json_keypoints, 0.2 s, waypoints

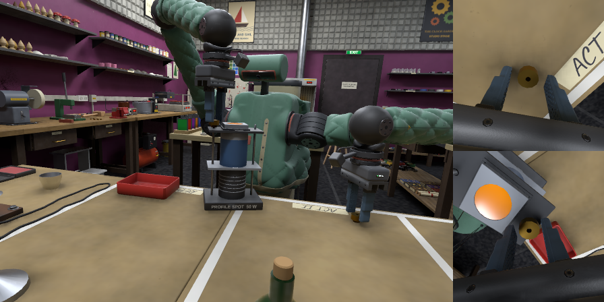R 680 103 231, 0 0 -100, 100 -8 0, 33. L 588 454 25, 0 0 -100, -82 -57 0, 44. Base. Camera 1277 449 280, -87 -45 -19, -47 88 4
{"right": {"points": [680.1, 103.1, 351.1, 653.6, 104.9, 231.1, 706.8, 100.6, 231.1]}, "left": {"points": [587.9, 454.0, 144.8, 561.5, 435.4, 24.9, 614.5, 472.0, 24.8]}, "base": [0.0, 0.0, 0.000]}

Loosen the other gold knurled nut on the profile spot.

{"right": {"points": [679.9, 103.1, 351.4, 659.1, 104.3, 231.5, 700.4, 100.9, 231.4]}, "left": {"points": [587.7, 454.3, 144.7, 561.4, 435.5, 24.7, 614.3, 472.3, 24.7]}}
